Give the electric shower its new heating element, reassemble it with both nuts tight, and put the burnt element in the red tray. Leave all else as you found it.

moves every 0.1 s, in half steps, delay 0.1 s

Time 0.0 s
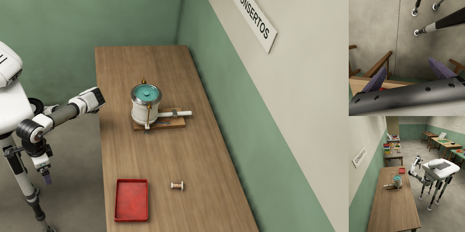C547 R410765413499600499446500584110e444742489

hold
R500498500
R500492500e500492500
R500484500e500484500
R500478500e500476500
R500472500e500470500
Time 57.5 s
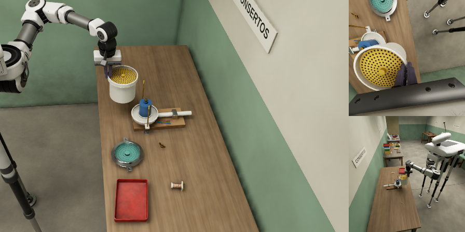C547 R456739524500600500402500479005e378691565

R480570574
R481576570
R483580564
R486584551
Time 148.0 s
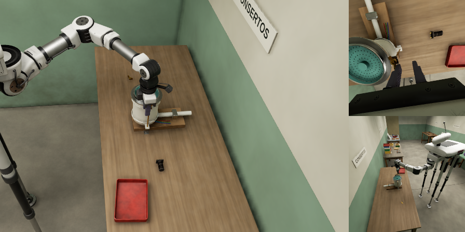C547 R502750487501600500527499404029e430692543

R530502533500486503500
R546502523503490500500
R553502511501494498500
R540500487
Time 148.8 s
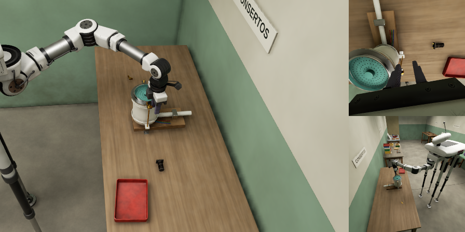C547 R510751487500600500536500407030e435693538

R451500490499498502500
R460500513
R479500532
R505500538
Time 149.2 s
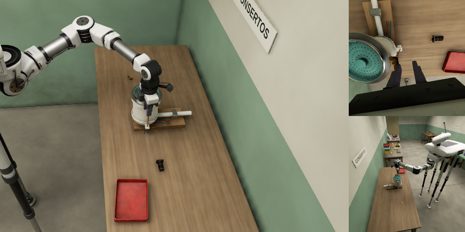C547 R503751486501600500537500407029e431692542

R523500535500498500500
R523500525
hold
hold
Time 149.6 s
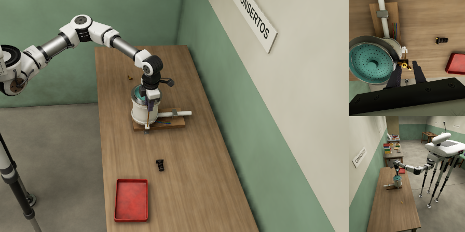C547 R505751493500600499538499407030e429692543

hold
R502478501
R500454503500502500497
R495438519500504500497
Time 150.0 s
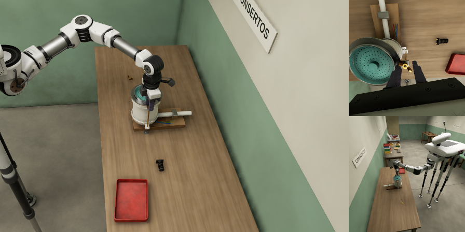C547 R505749493500600500538499407030e429692543

R488436539500506500497
R480454567500512500500e460490529
R475474586502520501500
R472496596502524501500
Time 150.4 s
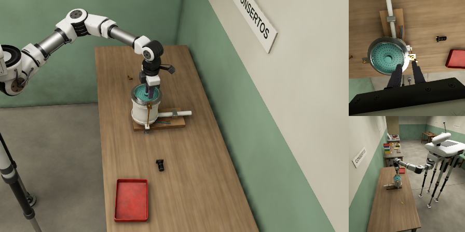C547 R503737501501600500533499406027e424687546

R470508601500526500500
R470518601500528500500
R470522601500528500500
R470526598500528503500
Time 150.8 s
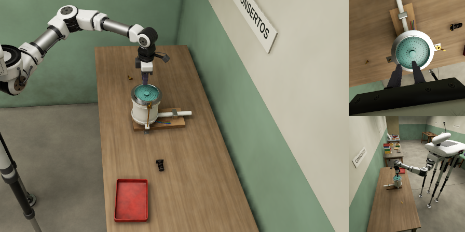C547 R496739525501600500511500401027e409691556

R470526598502528501500
R472528599500528500500
R472528599500528500500
R472528599502528501500
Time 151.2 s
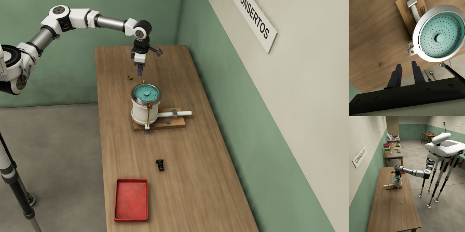C547 R490744546501600499491499400027e399695562

R470528598502528501500
R470530598500528500500
R472534596500528500500
R474544590500526500500
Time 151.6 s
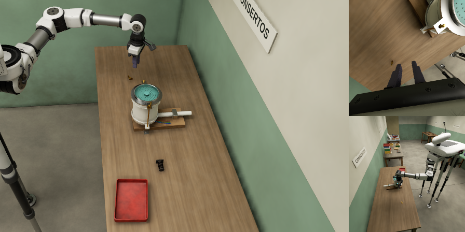C547 R483751567500600499470500404027e393700564

R475554586500526500500
R477566577500528500500
R481576570502528501500
R485588555502526501500
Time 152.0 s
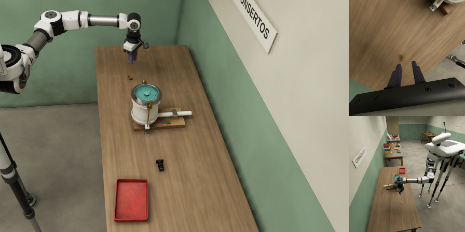C547 R478763585500600499452499412027e390707566

R489596541501524498500
R494598526501518498500
R494592516500512500500
R498572506
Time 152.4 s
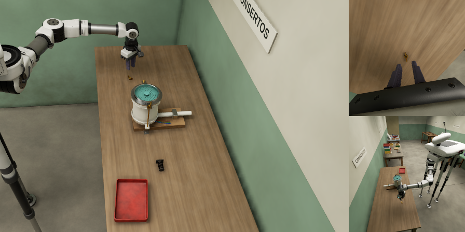C547 R476781593500600500440500420027e390715566

R499550502
R500524500
R500506500
hold
